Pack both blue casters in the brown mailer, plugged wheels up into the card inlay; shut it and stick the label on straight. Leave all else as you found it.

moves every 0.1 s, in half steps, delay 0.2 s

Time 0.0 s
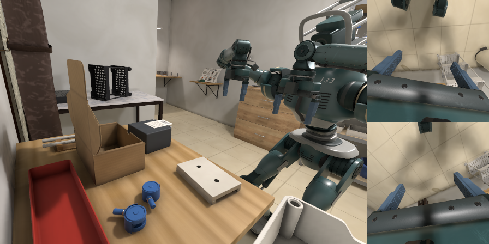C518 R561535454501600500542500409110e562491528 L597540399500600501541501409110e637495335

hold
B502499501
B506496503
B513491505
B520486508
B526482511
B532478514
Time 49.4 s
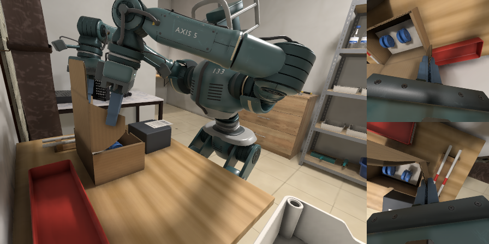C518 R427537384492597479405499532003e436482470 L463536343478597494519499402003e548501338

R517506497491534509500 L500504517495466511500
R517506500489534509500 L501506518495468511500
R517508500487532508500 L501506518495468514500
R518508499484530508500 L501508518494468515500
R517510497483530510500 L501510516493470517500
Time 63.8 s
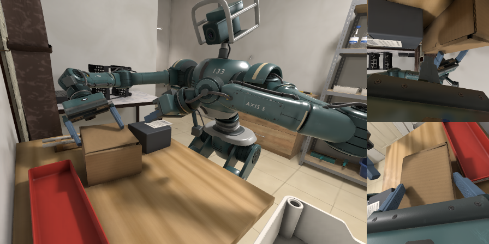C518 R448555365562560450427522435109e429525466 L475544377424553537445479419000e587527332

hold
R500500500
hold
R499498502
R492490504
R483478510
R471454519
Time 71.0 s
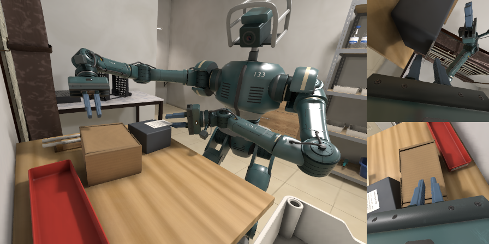C518 R438544375539570441416500445014e450518474 L487555414402516510483403482026e597556358

L500500500500500500497
L500500500
L500500500500500500497
hold
L500500500500500500497
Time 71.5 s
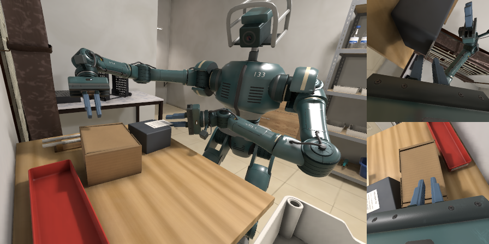C518 R438544375539570441416500445014e450518474 L487555414402516510483403482018e597556358

hold
L500500500500500500497
hold
L500500500500500500497
hold
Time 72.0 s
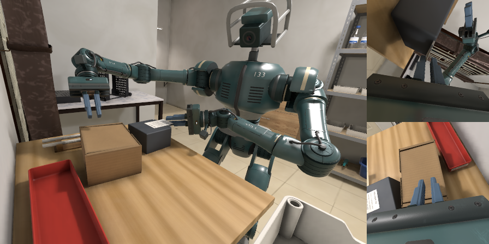C518 R438544375539570441416500445014e450518474 L487555414402516510483403482012e597556358

L500500500500500500497
hold
hold
hold
L499492498
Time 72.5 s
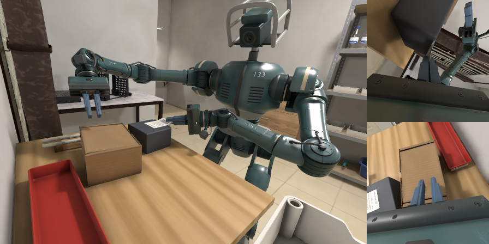C518 R438544375539570441416500445014e450518474 L487555414402516510483403482001e597556358

L499482498
L496470495
L495466494
L494460492
L492458494
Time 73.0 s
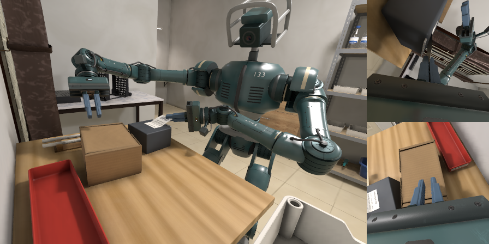C518 R438544375539570441416501445014e450518474 L487551413402516510483403482001e596554357

L492454494
L492452494
L495456494
L492462491
L479460471500504500500
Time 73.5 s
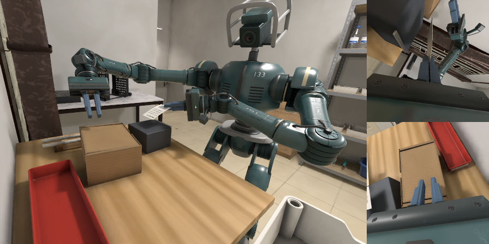C518 R438544375539570441416500445014e450518474 L485540411402516510483403482001e593545354

L463458445500508500500
L461466413500510500500
L468480392500512500500
L477494379500514500500
L480502379500514500500
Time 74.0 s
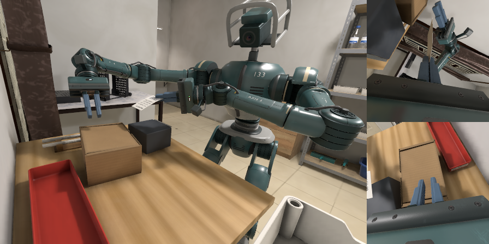C518 R438544375539570441416500445014e450518474 L478531401402516514481403483001e594532349

L457516398502512499500
L429530426502512499500
L414538459500512500500
L417538481500510500500
L442536496500508500500
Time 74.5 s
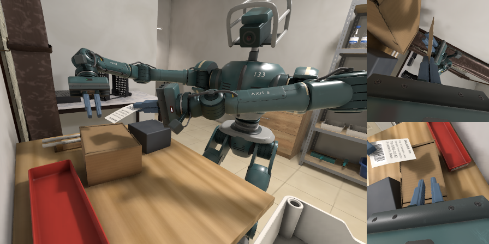C518 R438544375539570441416500445014e450518474 L465534372405516527479403485001e594510349

L470532504
L490522503
hold
L500502503
hold
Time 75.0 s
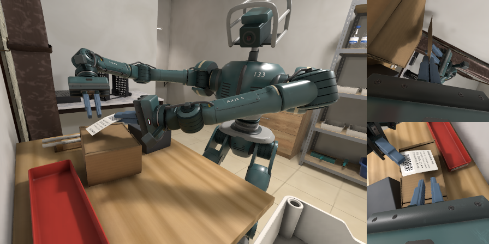C518 R438544375539570441416500445014e450517474 L455541370406516531479403486001e579510356

L500502500
L502504499502504499500
L502508499500508497500
L503514497500514500500
L504518499500520500500
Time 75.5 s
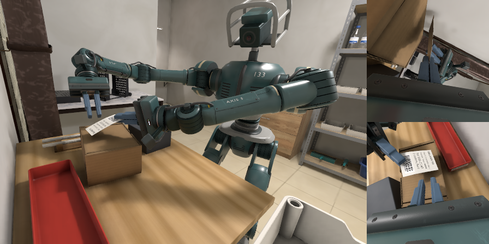C518 R438544375539570441416500445014e450518474 L455542370407516533478403486001e579511356

L506522498500518500500
R502500499 L504520499500512500500
R508502491 L506522501
R513504479 L505524503
R523508465 L506522501
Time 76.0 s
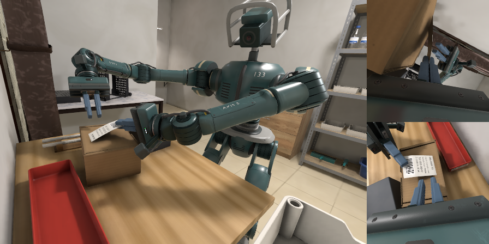C518 R438544375539570441416500445014e450518474 L456546370412516545477403489001e575512359

R528510456e504496471 L504520502
R531512453
R528514459
R520524473 L500500500
R510530487
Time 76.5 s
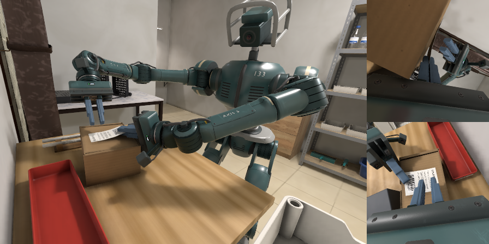C518 R445547365539570441416501445014e451517467 L457551371412516544477403489001e575515358

R502528496
R500522500
R500516500
R500512500
R500512500 L500498500500502500497
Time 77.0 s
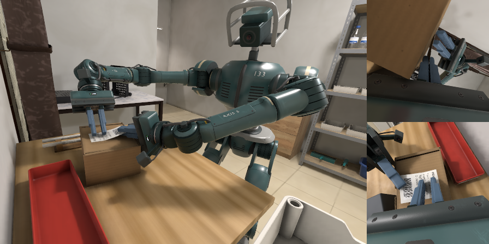C518 R447553362539570441416500445014e452520464 L457551371412517544476403489001e575515358

R500512500501502502500
hold
L500500500500500500500
hold
hold
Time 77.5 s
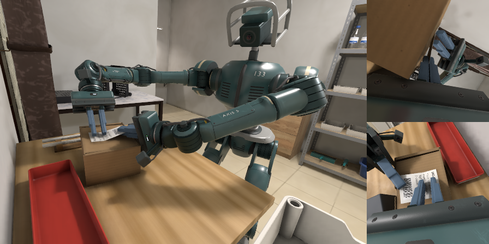C518 R447553362539570440416500446014e452520465 L457551371412517545476403490000e575515358

L499498498
hold
hold
R500512500
hold
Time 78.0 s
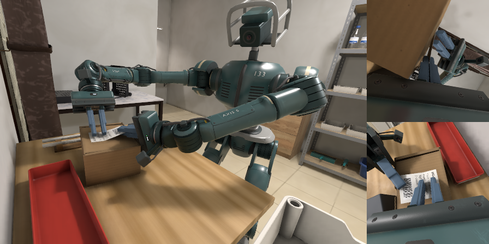C518 R447553362539570440416500446014e452520465 L457551371412517545476404490000e575515358

hold
L499500498
hold
hold
L499496498500500500516
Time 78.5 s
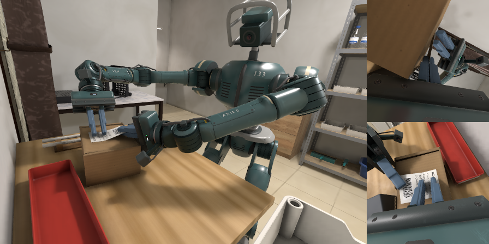C518 R447553362539570440416500446014e452520465 L457551371412517545476404490000e575515358

L497492497
L499492498
L501496502
L508498501
L518498500
